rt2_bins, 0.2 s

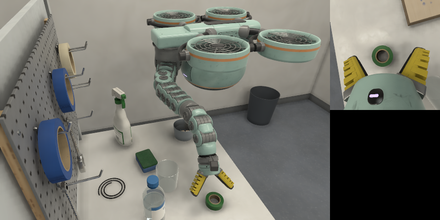R 276 616 59, 3 59 -81, 100 -5 1, 87. Camera 575 1078 736, -23 -80 -55, -96 28 0

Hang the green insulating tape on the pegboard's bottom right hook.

0 128 128 128 128 128 128 36
